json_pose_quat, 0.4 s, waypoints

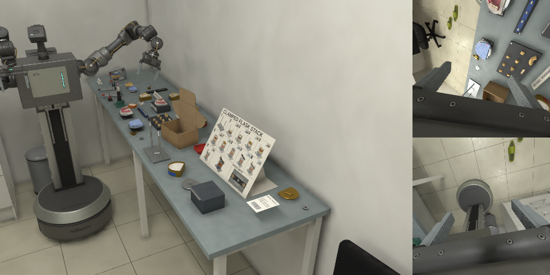R 341 -181 350, 0 0 -100, 0 -100 0, 110. L 319 551 294, 23 -46 -86, -3 88 -48, 110. Base. Camera 2501 -119 1039, -80 39 -46, 45 90 -1
{"right": {"position": [0.341, -0.181, 0.350], "rotation": [0.001, -1.000, 0.000, -0.001], "gripper": 0.110}, "left": {"position": [0.319, 0.551, 0.294], "rotation": [0.109, -0.042, 0.963, -0.243], "gripper": 0.110}, "base": [0.000, 0.000, 0.000]}

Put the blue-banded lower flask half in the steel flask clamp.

{"right": {"position": [0.342, -0.181, 0.350]}, "left": {"position": [0.282, 0.611, 0.307], "rotation": [0.030, -0.267, 0.956, -0.119]}, "base": [0.000, 0.000, 0.001]}
